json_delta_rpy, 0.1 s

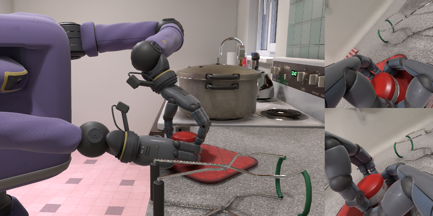R 524 303 34, -16 92 -36, 98 18 0, 55, tips 17 5 106, 26 76 107, 7 76 107. L 520 309 65, 1 1 -100, -90 -44 -1, 54, tips 17 -7 106, 26 -77 107, 7 -77 107. Camera 993 -158 254, -75 64 -19, 65 76 0

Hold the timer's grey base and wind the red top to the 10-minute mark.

{"right": {"grip": 0.49, "thumb": {"thumb_x": -1.0, "thumb_y": -16.0, "thumb_z": 3.0}, "index": {"index_x": 0.0, "index_y": 11.0, "index_z": 3.0}, "middle": {"middle_x": 0.0, "middle_y": 6.0, "middle_z": 1.0}}, "left": {"position": {"x": -0.2, "y": 0.0, "z": 1.1}, "grip": 0.47, "thumb": {"thumb_x": 0.0, "thumb_y": 15.0, "thumb_z": 4.0}, "index": {"index_x": 0.0, "index_y": -11.0, "index_z": 3.0}, "middle": {"middle_x": 0.0, "middle_y": -7.0, "middle_z": 1.0}}}
